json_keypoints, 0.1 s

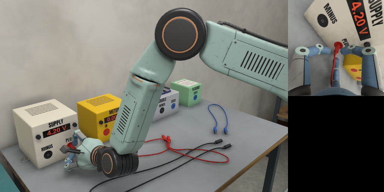R 603 298 39, 95 0 -31, 15 -87 47, 28, tips 0 -23 133, 18 11 132, -18 11 133. Base. Camera -104 636 514, 69 -62 -36, -67 -74 0
{"arm": {"points": [488.8, 297.8, 75.9, 599.3, 318.9, 27.9, 606.7, 277.6, 50.2], "thumb": [0.0, -22.9, 133.0], "index": [18.2, 10.7, 132.4], "middle": [-18.4, 10.8, 132.5]}, "base": [0.0, 0.0, 0.000]}

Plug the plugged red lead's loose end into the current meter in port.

{"arm": {"points": [488.4, 298.1, 76.0, 598.6, 320.6, 27.3, 606.5, 276.7, 51.1], "thumb": [0.0, -23.4, 132.3], "index": [19.7, 11.3, 132.8], "middle": [-20.3, 11.5, 132.7]}, "base": [0.1, 0.1, 0.000]}
